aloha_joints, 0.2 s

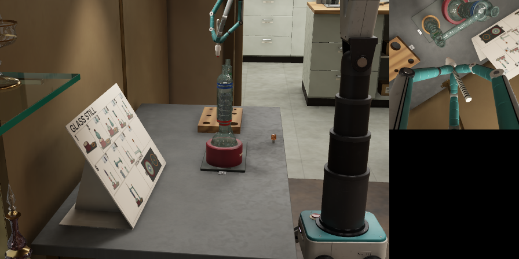R joints 111 20 -102 106 -91 72 -117, 478 81 378, 31 13 -94, 85 40 34, 4, tips 0 -9 199, 7 4 199, -7 4 199. Torso joints 449. Base. Camera 488 1763 648, 4 -94 -33, -100 -4 -1
[1.931, 0.345, -1.775, 1.855, -1.588, 1.250, -2.048, 0.02, 0.000, -0.009, 0.199, 0.007, 0.004, 0.199, -0.007, 0.004, 0.199, 0.449, 0.000, 0.000, 0.000]

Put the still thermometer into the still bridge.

[1.935, 0.177, -1.725, 1.720, -1.534, 1.275, -2.078, 0.00, 0.000, -0.002, 0.197, -0.003, 0.000, 0.195, 0.003, -0.001, 0.196, 0.450, 0.000, 0.000, 0.000]
